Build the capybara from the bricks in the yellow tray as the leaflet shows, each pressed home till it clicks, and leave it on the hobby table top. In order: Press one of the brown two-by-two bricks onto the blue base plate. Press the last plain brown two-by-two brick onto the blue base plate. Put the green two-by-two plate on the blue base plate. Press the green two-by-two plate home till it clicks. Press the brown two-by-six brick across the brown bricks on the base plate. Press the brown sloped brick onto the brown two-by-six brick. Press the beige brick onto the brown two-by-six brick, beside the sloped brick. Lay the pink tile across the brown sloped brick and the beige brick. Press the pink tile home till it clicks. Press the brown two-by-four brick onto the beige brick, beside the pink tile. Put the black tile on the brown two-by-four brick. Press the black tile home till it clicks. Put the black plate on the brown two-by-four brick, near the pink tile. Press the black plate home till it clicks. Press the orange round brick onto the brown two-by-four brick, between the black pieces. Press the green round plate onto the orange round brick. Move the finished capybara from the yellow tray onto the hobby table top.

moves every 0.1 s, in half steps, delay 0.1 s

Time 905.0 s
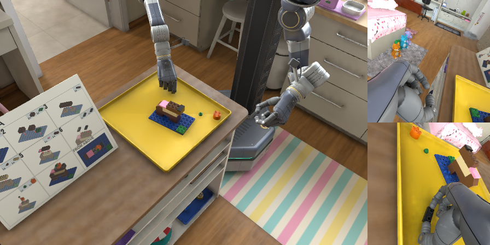C550 R489728486501600500526500404015t517525606i517567607m506544569r491540561l479540555e459667582 L560687412419558511514501599004t517467606i518439608m507457574r490459566l478460559e628715484

R502468490500504502500m500500497r500500497l500500498
R503450477500512502500e491472491
R502444459502522500500m500500497r499501498l500501498e488470472
R503444443502532500500e487474453
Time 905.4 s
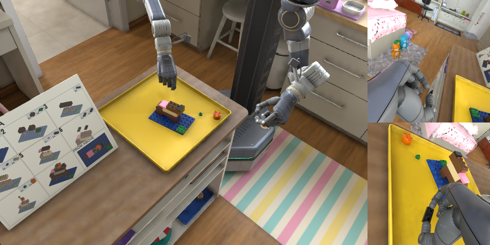C550 R489718481500600501517501402015t517525607i518567607m506544566r490540558l479540553e456662577 L560687412419558511514501599004t517467606i518439608m507457574r490459566l478460559e628715484

R502450435502536502500
R502456435502536502500m500501498r500501499l500501499
R500462435502536500500
R500468435502536500500
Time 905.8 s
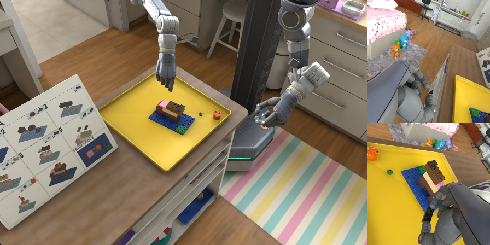C550 R489709469500600502493502400016t517525607i518567607m506545563r490541557l478541552e455659564 L560688412419558511514501599004t517467606i518439608m507457574r490459566l478460559e628715484

R500474435502534500500r500502499l500501499
R500476435502534500500e511476438
R500482435502536500500
R501490437502534502500
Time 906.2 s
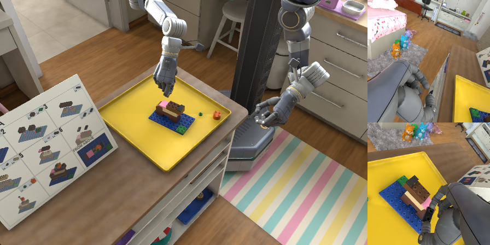C550 R489703454502600504467505406016t517525607i518567607m506545563r490543556l478542551e458654546 L560687412419558511514501599004t517467606i518439608m507457574r490459566l478460559e628715484

R502506447500530502500
R502520459500524500500
R501518478500512500500
hold
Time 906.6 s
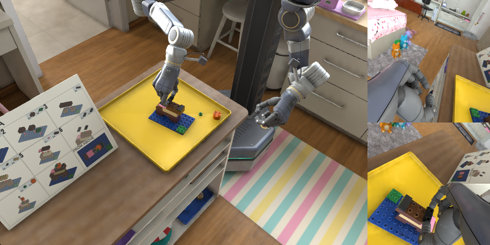C550 R489704444503600505448506415016t517525607i518567607m506545563r490543556l478542550e464653532 L560688412419558511514501599004t517467606i518439608m507457574r490459566l478460559e628715484

hold
hold
R502508500497504494500
R502514500494506489500
